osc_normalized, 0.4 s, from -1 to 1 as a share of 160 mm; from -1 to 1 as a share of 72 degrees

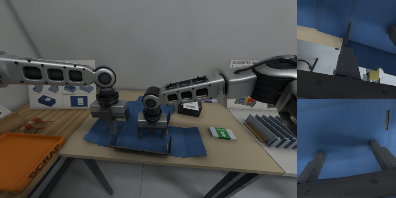R 409 2 15, 1 0 -100, 0 -100 0, 90. L 373 150 90, -16 1 -99, 0 -100 -1, 0. Base. Camera 126 4 403, 83 4 -55, 5 -100 0

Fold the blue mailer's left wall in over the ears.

[0.000, 0.000, 0.000, 0.000, 0.000, 0.000, -0.64, 0.525, 0.007, 0.115, 0.000, -0.045, 0.003, 1.00, 0.000, 0.000, 0.000]
